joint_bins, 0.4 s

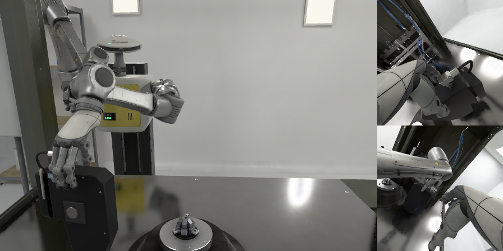R joints 155 33 -131 125 65 -46 131, 592 42 326, 34 0 -94, 94 0 34, 104, tips 9 -10 133, 25 112 135, 7 113 135, -11 113 131. L joints 84 29 -47 58 55 -78 31, 870 125 236, 0 0 -100, -99 16 0, 73, tips 11 -6 134, 25 -95 136, 7 -95 136, -11 -96 132. Torso joints 609. Camera 1444 426 516, -96 -5 -27, -5 100 -1

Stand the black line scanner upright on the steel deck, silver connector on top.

128 128 128 128 128 128 128 255 128 128 128 128 128 128 128 128 128 128 128 128 138 142 140 154 135 98 136 215 127 133 128 128 123 128 128 123 128 128 123 128 128
